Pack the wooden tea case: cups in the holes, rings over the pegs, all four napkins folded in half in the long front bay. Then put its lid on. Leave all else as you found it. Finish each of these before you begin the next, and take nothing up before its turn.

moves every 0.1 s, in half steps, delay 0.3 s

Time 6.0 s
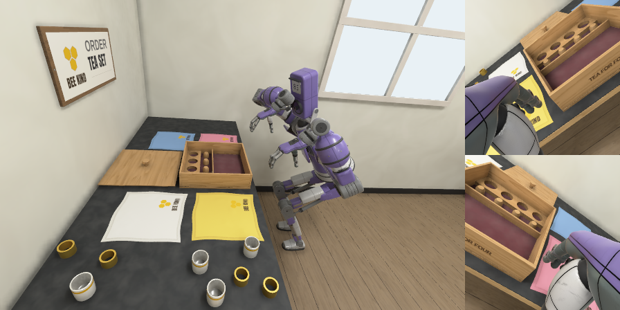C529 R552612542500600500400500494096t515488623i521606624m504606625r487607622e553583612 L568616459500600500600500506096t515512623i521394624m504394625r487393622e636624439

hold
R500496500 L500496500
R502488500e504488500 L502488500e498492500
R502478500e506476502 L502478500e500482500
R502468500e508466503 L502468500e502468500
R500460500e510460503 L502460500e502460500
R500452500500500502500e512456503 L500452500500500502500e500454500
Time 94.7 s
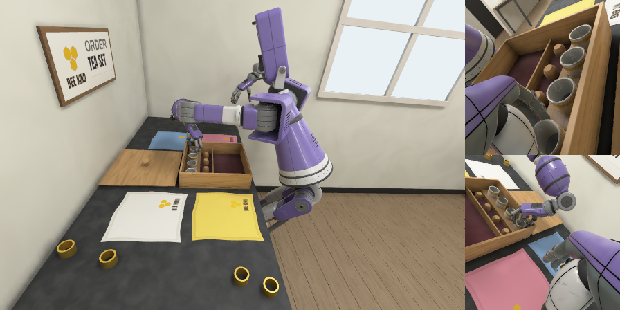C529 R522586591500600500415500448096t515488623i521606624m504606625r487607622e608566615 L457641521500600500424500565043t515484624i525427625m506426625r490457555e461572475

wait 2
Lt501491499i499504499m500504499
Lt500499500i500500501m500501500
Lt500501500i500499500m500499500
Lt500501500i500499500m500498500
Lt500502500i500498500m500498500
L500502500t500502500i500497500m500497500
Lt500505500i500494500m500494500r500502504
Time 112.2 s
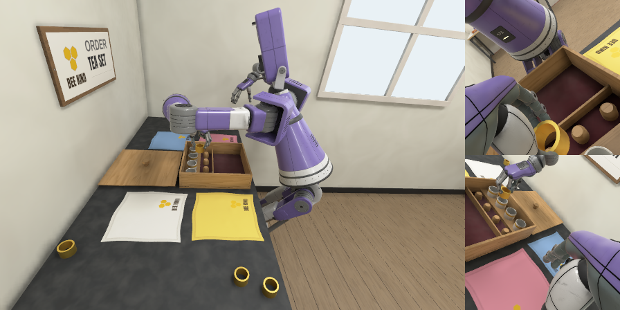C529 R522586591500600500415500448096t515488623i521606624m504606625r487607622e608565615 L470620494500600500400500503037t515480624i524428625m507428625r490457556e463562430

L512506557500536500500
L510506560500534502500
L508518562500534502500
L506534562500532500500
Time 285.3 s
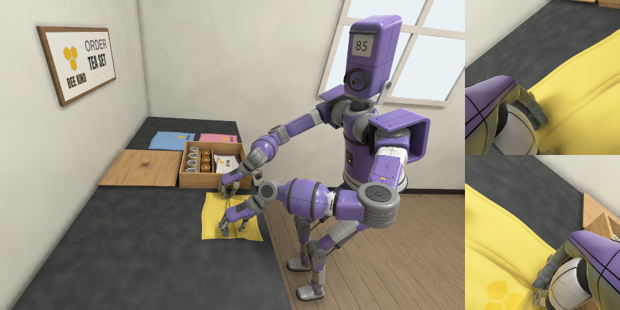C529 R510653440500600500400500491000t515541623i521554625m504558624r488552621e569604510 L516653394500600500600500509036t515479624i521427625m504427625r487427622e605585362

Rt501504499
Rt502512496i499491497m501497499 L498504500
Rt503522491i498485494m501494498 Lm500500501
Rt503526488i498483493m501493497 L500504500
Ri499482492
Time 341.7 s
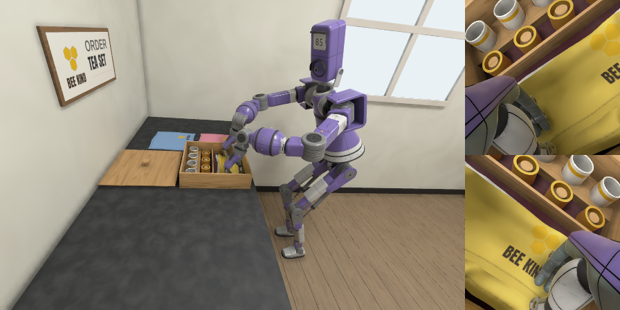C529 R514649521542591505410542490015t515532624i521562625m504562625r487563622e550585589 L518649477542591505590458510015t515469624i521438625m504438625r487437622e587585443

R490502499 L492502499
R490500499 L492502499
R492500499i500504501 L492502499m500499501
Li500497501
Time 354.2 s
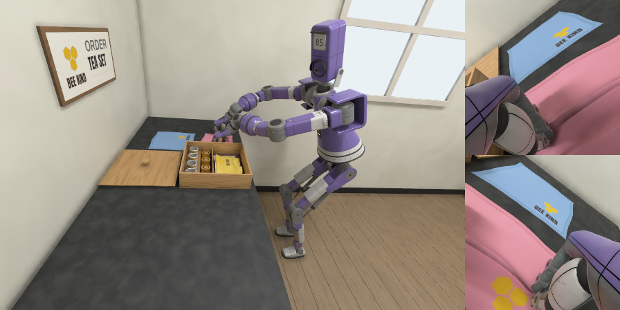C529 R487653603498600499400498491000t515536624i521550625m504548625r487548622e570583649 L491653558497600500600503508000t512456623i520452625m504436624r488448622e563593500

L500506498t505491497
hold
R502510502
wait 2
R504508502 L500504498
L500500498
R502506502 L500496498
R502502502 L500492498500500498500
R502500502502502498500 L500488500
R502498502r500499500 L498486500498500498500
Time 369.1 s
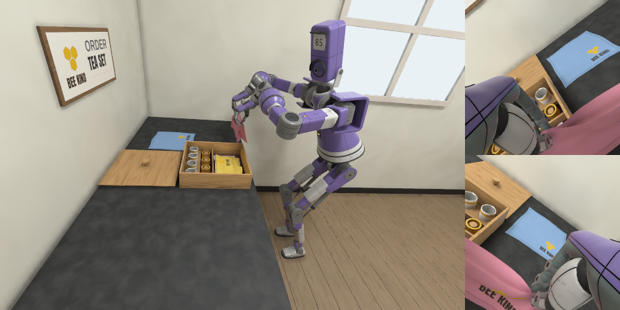C529 R516601577499600500400499491000t515537624i522549625m504546625r487547622e569562651 L520601533499600500600501510000t516458622i521444625m504446624r487448622e566573467

R536500430 L536500430
R532500428e462488440 L534500428
R528500428 L530500428
R526500428 L526500428
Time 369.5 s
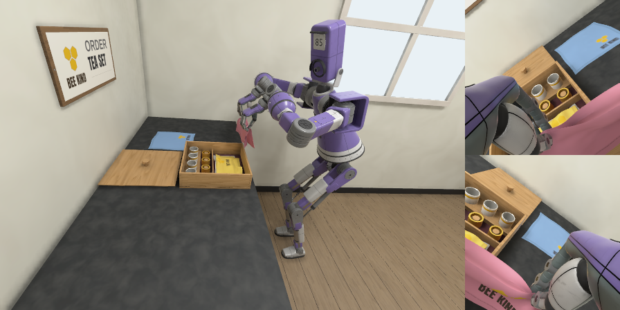C529 R525601562499600500401499490000t515537624i522549625m504546625r487547622e561561642 L529601518499600500599501510000t516458622i521444625m504446624r487448622e575575452

R525502424 L523502424
R519502427 L519502427
R518504431e479494427 L518504429
R514504437 L516504435500500498500
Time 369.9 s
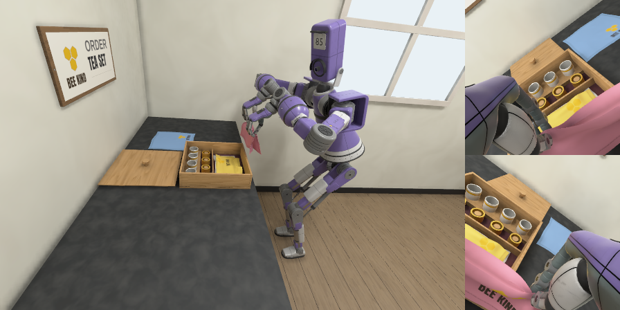C529 R531601546499600500401499490000t515537624i522549625m504546625r487547622e553560627 L536601502499600500599501510000t516458622i521444625m504446624r487448622e590574439

R510502443 L510502443
R507504453 L507502453
R506504468 L506502466
R505502478 L502502476
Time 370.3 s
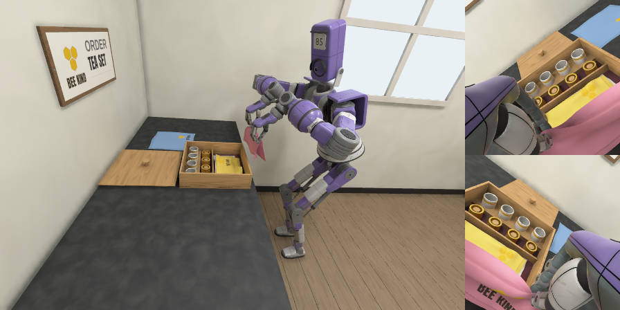C529 R535602530499600500401499490000t515537624i522549625m504546625r487547622e548559607 L540602485500600500599500511000t516458622i521444625m504446624r487448622e609572428

R501500488 L501502488
hold
hold
hold
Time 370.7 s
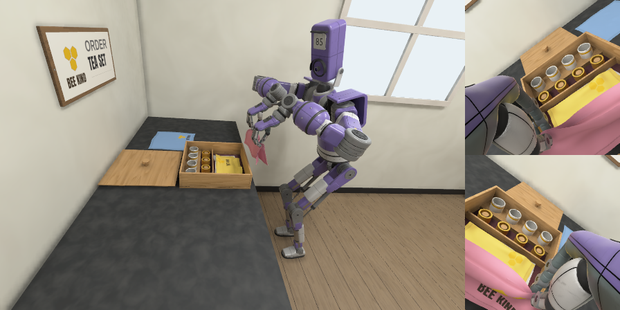C529 R536602525499600500401499490000t515537624i522549625m504546625r487547622e547559602 L541602479500600500599500510000t516458622i521444625m504446624r487448622e614571426

hold
hold
hold
hold
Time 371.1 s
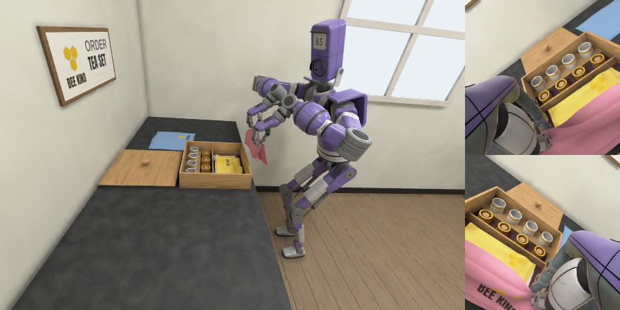C529 R536602524499600500401499490000t515537624i522549625m504546625r487547622e547560602 L541602479500600500599500511000t516458622i521444625m504446624r487448622e614571426

hold
R504508500 L504506502
R508516501 L508516501
R510526501500498498500 L508528501
R508534501 L508534501
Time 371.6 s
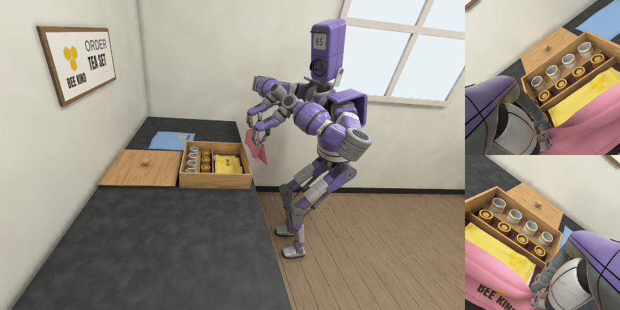C529 R536603525499600500401499490000t515537624i522549625m504546625r487547622e547560602 L541603480500600500599500511000t516458622i521444625m504446624r487448622e615571426

R504544502e500518500 L506542502498498500500
R500548500e498520504 L500548500
R492548499e500524502 L492550500e500508500
R482544499 L484546499
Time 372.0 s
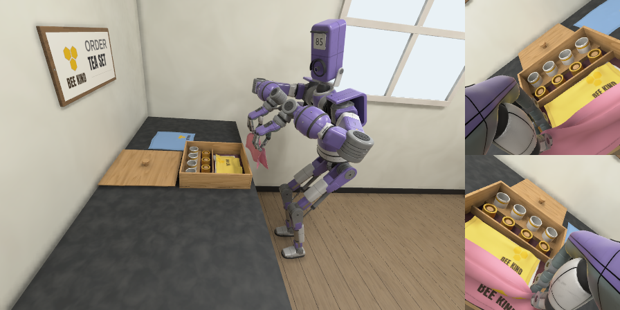C529 R538609525500600500401500489000t515537624i522549625m504546625r487547622e547563602 L543609480500600500599500511000t516458622i521444625m504446624r487448622e616572426

R470538498500500498500 L472536496
R462532496500500496500 L462532496502500498500
R456522497500500496500 L454522497502500494500
R454516497500500494500 L454518495500500494500
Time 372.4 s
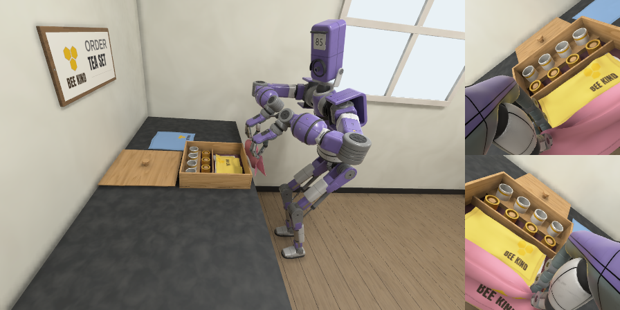C529 R535619525501600500401501489000t515537624i522549625m504546625r487547622e547568602 L540619480500600499599500511000t516458622i521444625m504446624r487448622e616574426

R452516497500500494500 L454516495500500494500
R454518495500500494500e500502494 L454516495502500494500
R454518495500500494500 L452518495502500494500
R452518495500500494500 L452518495500500494500
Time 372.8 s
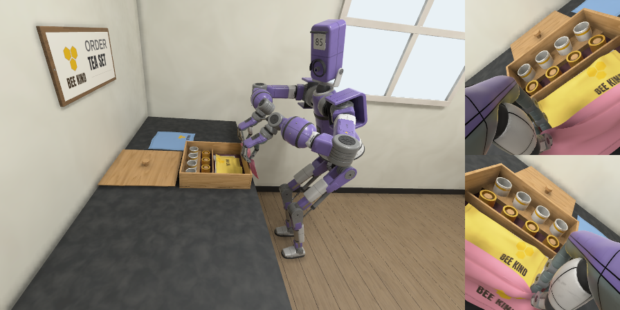C529 R526624524505600500401505489000t515537624i522549625m504546625r487547622e547571603 L530624479504600500599496511000t516458622i521444625m504446624r487448622e609578429

R454518495500500492500 L454518495500500494500
R456520495501500492500 L456520495501500492500
R456524497501500492500 L456524495501500490500
R456526497499500490500 L456526497499500490500
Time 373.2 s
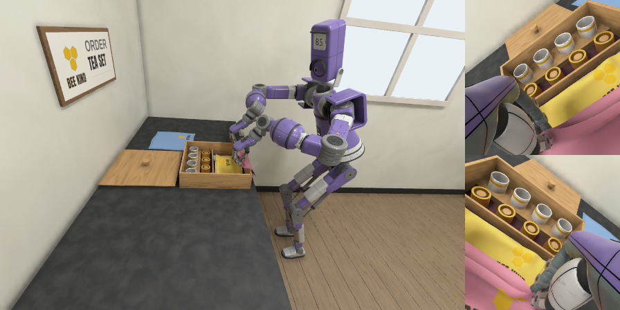C529 R515628523511599501401511489000t515537624i522549625m504546625r487547622e547572601 L520628477510599501599490511000t516458622i521444625m504446624r487448622e601581433

R458530497499500488500 L458530497499500488500
R462532496501500488500 L462532496501500488500e460504531
R466534496501500488500 L466534496501500488500
R470532496501500490500 L470532496501500490500
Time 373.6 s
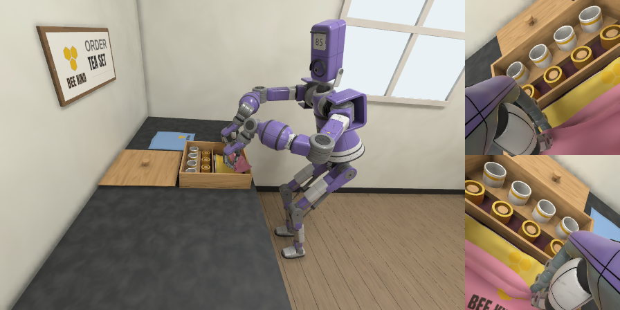C529 R506634522519598501402519489000t515537624i522549625m504546625r487547622e548575596 L511634476518598502598482511000t516458622i521444625m504446624r487448622e592584439

R476528498501500492500 L476530498501500492500
R482526499500500494500 L482526497500500494500
R488520499500500496500 L488520499500500496500
R492514500 L492514500500500498500
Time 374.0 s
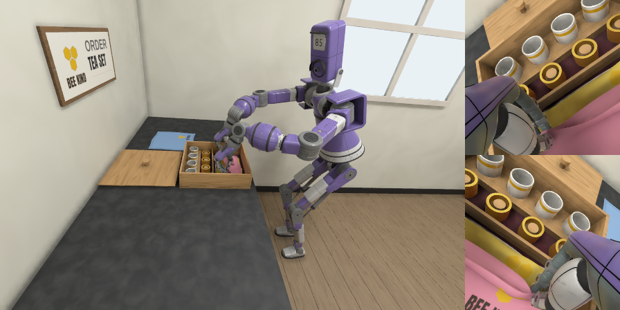C529 R499642521529596503405529489000t515537624i522549625m504546625r487547622e549579586 L503641476528596503595472510000t516458622i521444625m504446624r487448622e583586448

R496506498500500500500
R498502500 L500502500
hold
hold
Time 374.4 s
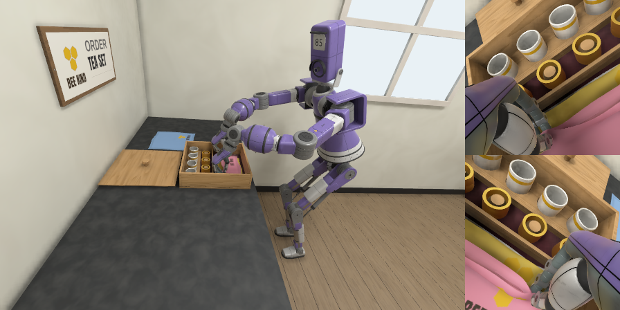C529 R497645521531595503405531489000t515537624i522549625m504546625r487547622e550581583 L501645475530595503595469511000t516458622i521444625m504446624r487448622e581587450

Rr500501500 Lt500492497i499508497
Rt501510497i498496498m501502499r500505500 Lt500497499i500504499m500498500r500496500
Rt500499499i499507500m500511500r500512500 Lt499507501i500496500m500493501r500492500
Rt500491501i499514501m500515501r500516501 Lt499514502i500491500m500489501r500488500
Rt500488501i500515501m500518501r500510500 Lt499515502i500490500r500489500
Ri500512500m500511500r500508499 Lt500509502
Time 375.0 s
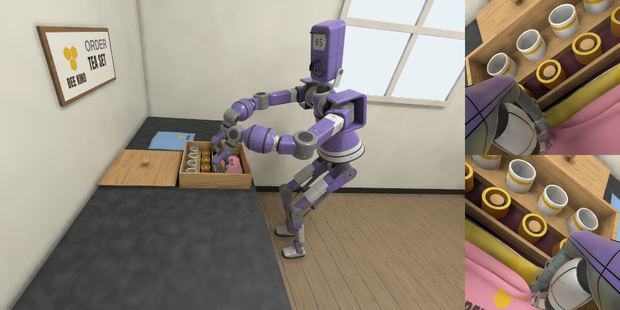C529 R497645521530595503405531489000t515538624i522550626m504547625r487548622e550581583 L502645475530595503595470511000t516458622i521444625m504445624r487448622e581587450

Rt500496500i500504499r500505499 Li500498501
hold
hold
hold
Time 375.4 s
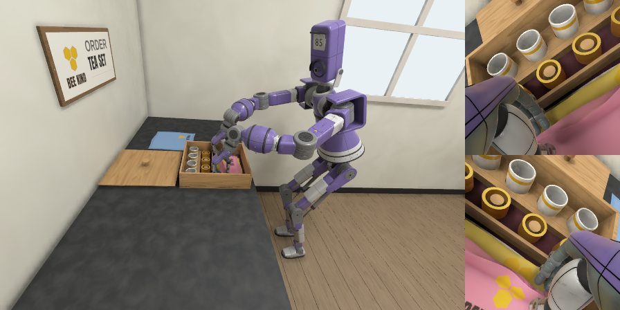C529 R497645521530595503405531489022t515528625i521565626m504565625r487562622e550581583 L502645475530595503595470511022t515472624i521434625m504435625r487435622e581587450

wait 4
R498494498e500488496 L498492498
R496484498500502502500 L494484496
R490476499500502506500 L490478497500500506500
R488476499501500510500 L488476499499500510500
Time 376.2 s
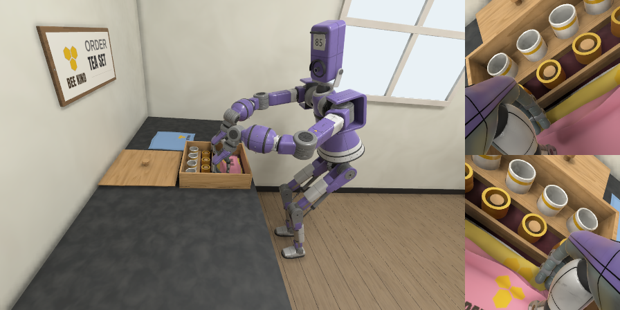C529 R497645521530595503405531489024t515527624i521566625m504566625r487566621e550581583 L502645475530595503595470511023t515472625i521434626m504434625r487434622e581587450

R490472499499500514500 L488470499499500512500
R494470500499500514500 L494470500499500514500
R498466500499500516500 L498466500499500516500
R502462500497500516500 L502462500499500516500
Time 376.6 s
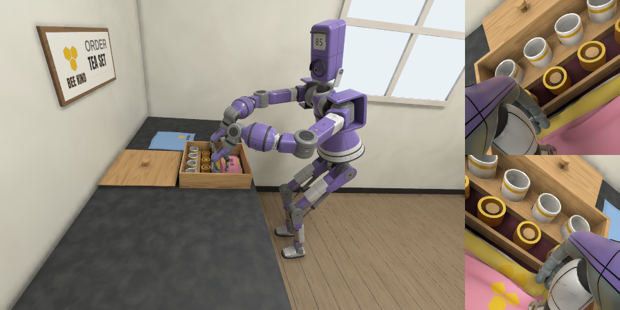C529 R494639520525597503404525490024t515527624i521566625m504566625r487566621e549577584 L499639475525597503596475511023t515472625i521434626m504434625r487434622e581585449

R504460500497500514500 L504460500499500516500
R504462502499500512500 L506462500499500514500
R504468500499500510500 L504468500499500510500
R504474500499500510500 L504472500499500508500
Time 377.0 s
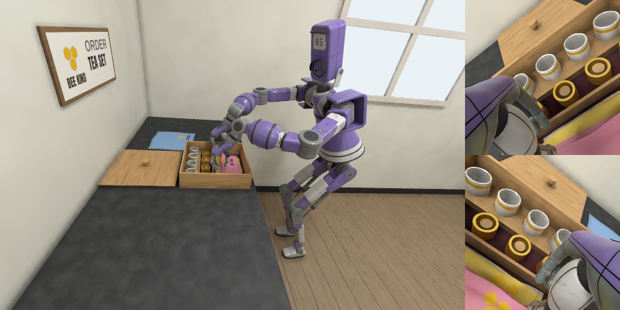C529 R494633520515599501402515490024t515527624i521566625m504566625r487566621e548574588 L498633475515599502598485511023t515472625i521434626m504434625r487434622e584584446

R504478500 L504480502500500506500
R502484502500500504500e498484506 L504486500500500504500
hold
L500498500
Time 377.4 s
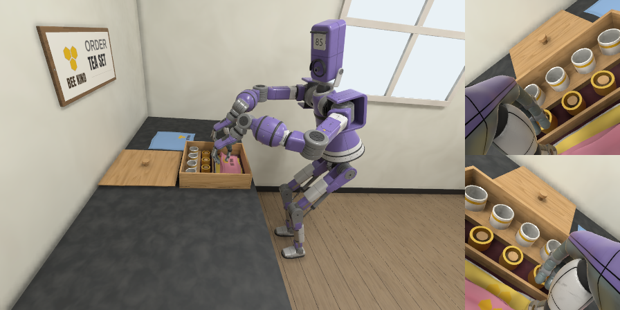C529 R494625520505600500401505490024t515527624i521566625m504566625r487566621e547571593 L499625475506600500599494511023t515472625i521434626m504434625r487434622e588582442

R500500500 L500500500500500500500
hold
R500500502t500498500i500503500m500503500r500503500 L500500502t500501499i500499499m500498500r500498500
R501500514t500492500i500509500m500508500r500509500 L499500516t500507499i500493499m500493500r500493500
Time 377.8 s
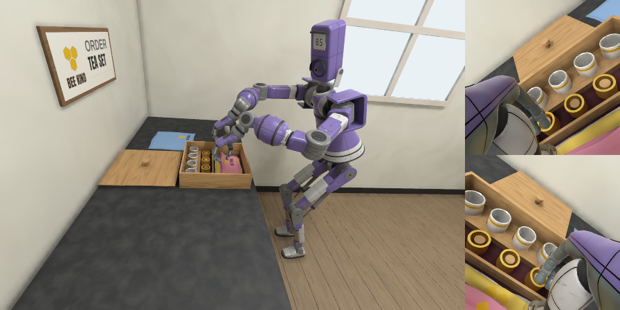C529 R494624520504600500401504490024t515527624i521566625m504566625r487566621e547569593 L499624474504600500599496511023t515472625i521434626m504434625r487434622e588582442

R498500530t500490500i500511500m500510500r500511500 L496500532t500511500i500489500m500489500r500489500e489496509
R495498550500500502500r500508500 L495498548500500502500
R494498563 L494496563
R495498574t500498500 L493498575498500502500
R493498583500500502500e511494575 L493498585498502502500
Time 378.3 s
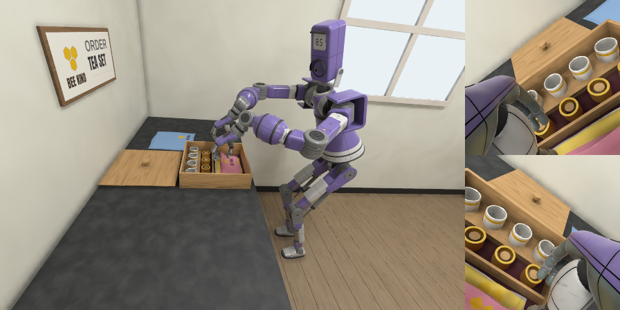C529 R494624525504600500401504489040t515520624i521575625m504575625r487576621e547569596 L499624479504600501599496511039t515480624i521426625m504426625r487425622e587581443

R493498587e515492575 L493498587500502502500
R493496585e518496571 L493498585500500502500
R495498578500500500500e520498565 L493498579500500502500
R495500572500500502500e522498561 L493498573500500502500
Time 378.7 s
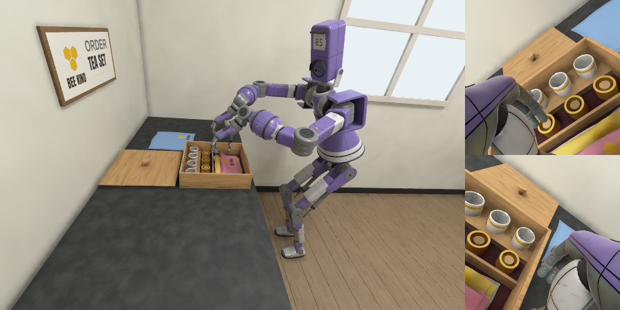C529 R492623542502600500401502489045t515517624i521577625m504577625r487577621e548569611 L497623496502600500599498510045t515483625i521423626m504423625r487423622e580583450

R494498564 L494498564500500502500
R495498552 L495498552
R496498538 L496498538500500502500
R500500526 L498500526
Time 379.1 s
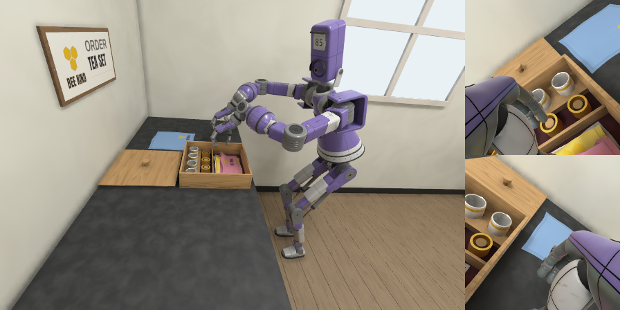C529 R491623559500600500401500489045t515517624i521577625m504577625r487578621e552568626 L495623513501600500599499510045t515483625i521423626m504423625r487423622e572584460

R499500514500502502500 L499500514
hold
R500500498500500500500
hold
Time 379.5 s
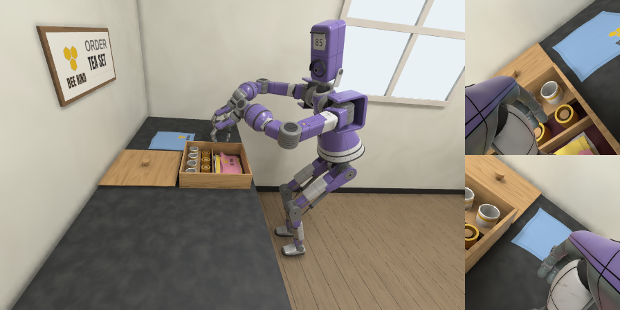C529 R490622566500600500401500489045t515517624i521577625m504577625r487578621e555568633 L495622521500600500599500510045t515483625i521423626m504423625r487423622e569584466

hold
B505498500
B515493499
B525488499
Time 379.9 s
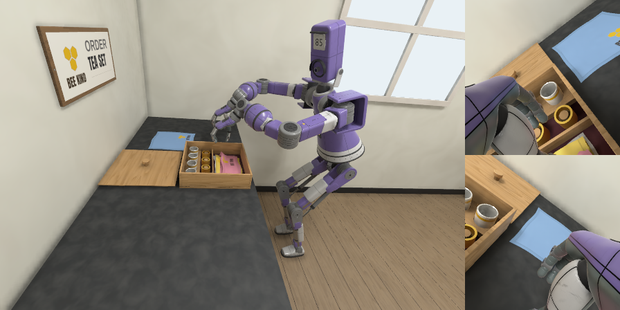C529 R490622566500600500401500490045t515517624i521577625m504577625r487578621e556569633 L495622521500600500599500510045t515483625i521423626m504423625r487423622e568584466

B535484499
B543480498
B550477498
B554475498
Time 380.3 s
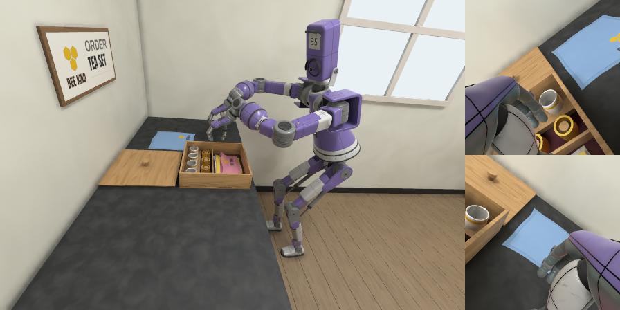C529 R482622569500600500400500490045t515517624i521577625m504577625r487578621e550569635 L487622524500600500599500510045t515483625i521423626m504423625r487423622e562584469

B557474498
B560472498
B558473498
B557474498
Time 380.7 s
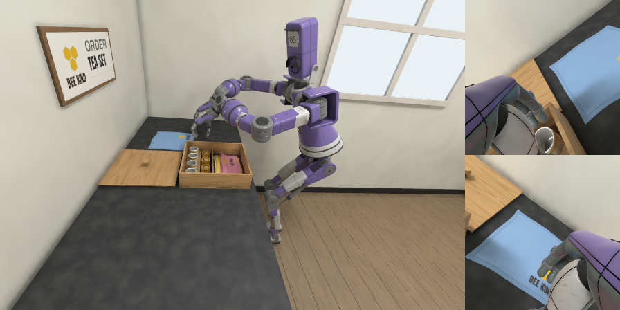C529 R459622578500600500400500491045t515517624i521577625m504577625r487578621e528569643 L463622533500600500600500510045t515483625i521423626m504423625r487423622e540584476

B553475498
B546478498
B539482498
B531486498
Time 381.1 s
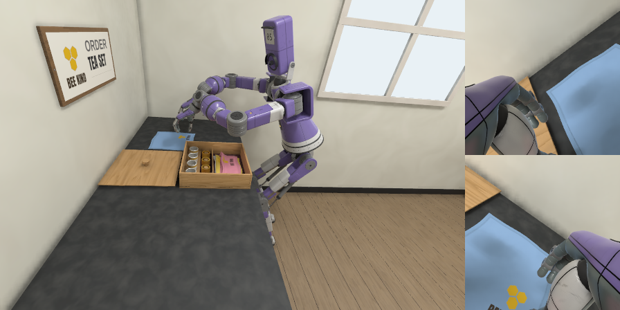C529 R432622589500600500400500491045t515517624i521577625m504577625r487578621e502569653 L436622543500600500600500509045t515483625i521423626m504423625r487423622e512584486

B522490499
B511495500
hold
hold
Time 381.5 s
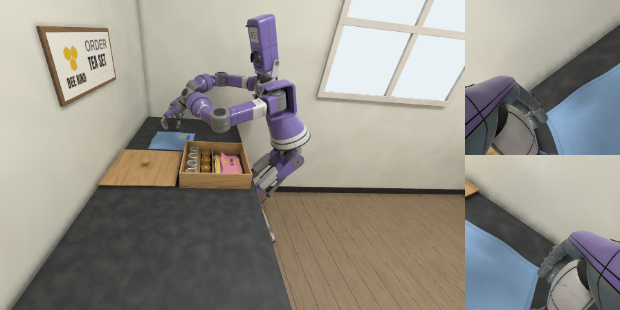C529 R415623595500600500400500492045t515517624i521577625m504577625r487578621e484569660 L419623550500600500600500508045t515483625i521423626m504423625r487423622e493584493

hold
hold
hold
hold
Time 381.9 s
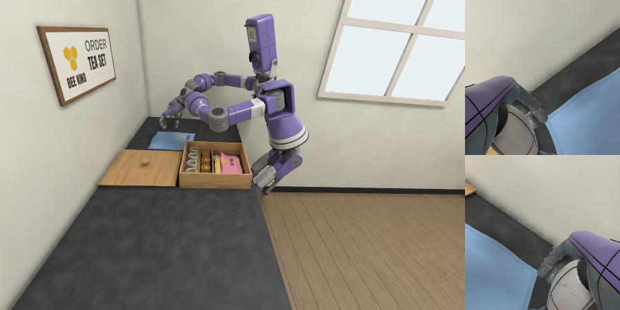C529 R414622596500600500400500492045t515517624i521577625m504577625r487578621e481569661 L418622550500600500600500508045t515483625i521423626m504423625r487423622e490584494

hold
R500512500m500501500 L500512500t500501500i500499500
R498526500502500500500 L498526500
R496540498 L498540498498500500500
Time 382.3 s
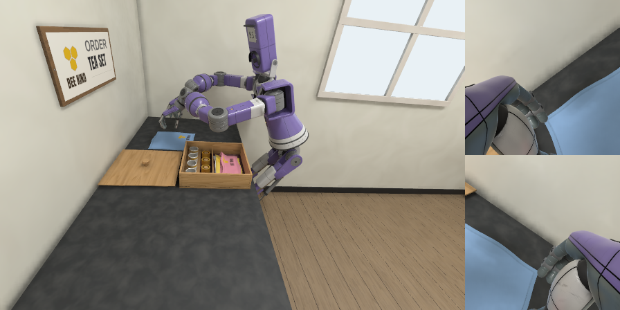C529 R414622596500600500400500492045t515517624i521577625m504577625r487578621e481569661 L418622550500600500600500508045t515483625i521423626m504423625r487423622e490584494

R496550498502500500500 L498550498
R498560500 L498560500498500502500
R498566500 L498566498
R500564498e499526490 L500564498
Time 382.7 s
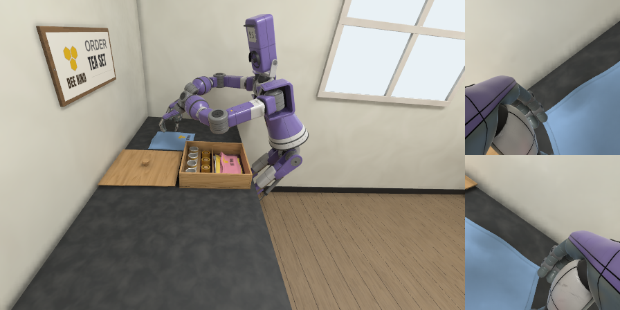C529 R413629596500600501400500492046t515517624i521577625m504578625r487578621e480571660 L417629550500600499600500508046t515484625i521423626m504423625r487423622e491587495

R500560500e499522490 L500560500
R500550500 L500550500
R500542500 L500542500
R500530500 L502532500
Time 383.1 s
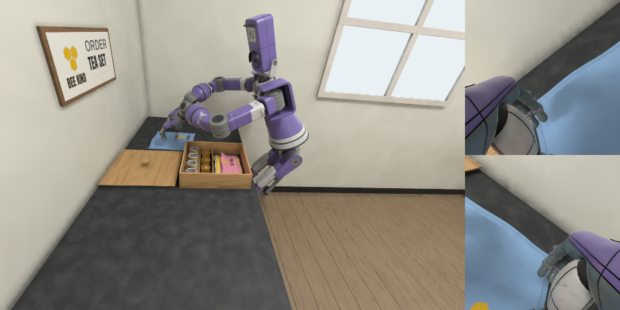C529 R413643596500600502400500492046t515517624i521577625m504578625r487578621e480578658 L417643550499600498600501508046t515484625i521423625m504423625r487423622e493593496

R500522502 L502522500500502500500e500504500
R500510500 L500510500
hold
R500500500
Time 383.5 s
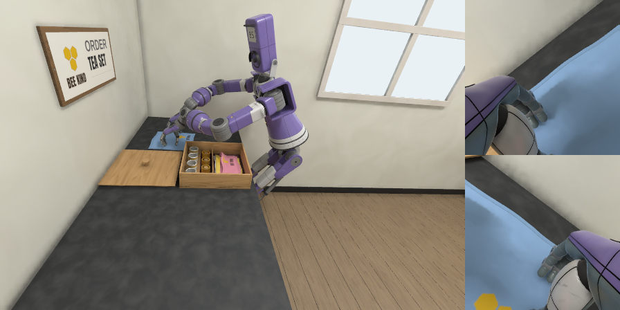C529 R413651596500600502400500492046t515517624i521577625m504578625r487578621e480582656 L417651550499600498600501508046t515484625i521423626m504423625r487423622e494598497

L500500500
hold
R500502500 L500504500
R500504500 L500506500
R500506500 L500506500
R500506500 L500506500
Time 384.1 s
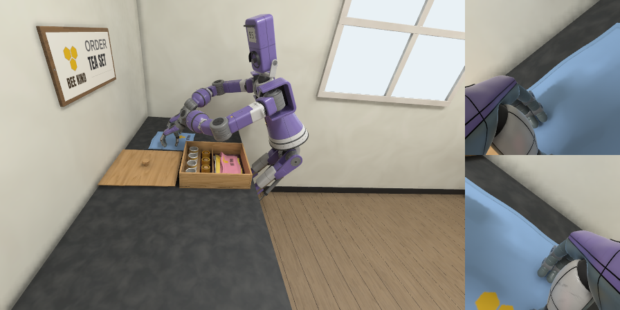C529 R413652596500600502400500492046t515517624i521577625m504578625r487578621e481583656 L417652550499600498600501508046t515484625i521423626m504423625r487423622e494597497

R500506500 L500508500
R500508500
hold
hold
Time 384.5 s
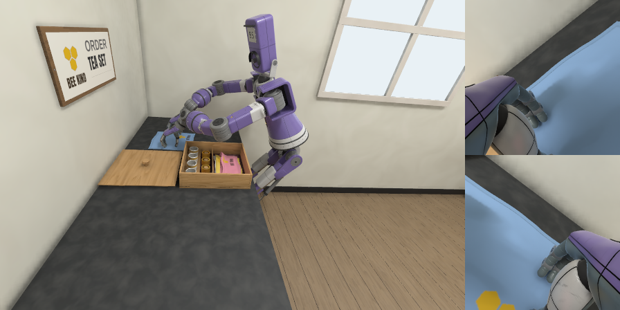C529 R413653596500600502400500492046t515517624i521577625m504578625r487578621e481584656 L417653550499600498600501508046t515484625i521423625m504423625r487423622e494598497

Rt501499500 Lt500499500
hold
hold
Ri500501500
hold
Rm501500501 Lt501499500
hold
hold
L500508500500500498500
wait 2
Rt500502500i500498500m500497500r500497500 Lt501496500i500503500m500503500r500503500
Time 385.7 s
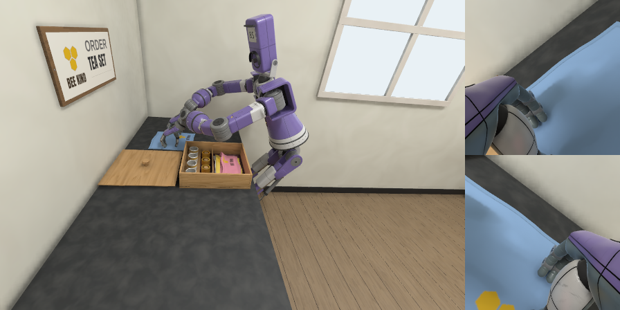C529 R413653596499600502400500492046t515516624i521578625m504577625r487578621e481584656 L417653550499600499600501508046t515484624i521422625m504423625r487423622e494598498

Rt500508500i500492500m500491500r500492500 Lt500491500i500508500m500508500r500508500
Rt500512500i500488500m500488500r500488500 Lt500488500i500512500m500512500r500512500
Rt500512500i500488500m500499500r500488500 L502510498t500487500i500509500m500512500r500512500
Rt500510500i500488500m500502499r500488500 Lt500488500i500499500m500512500r500512500
Rt500510500i500490500r500495500 Lt500488500i500498499m500505500r500505500
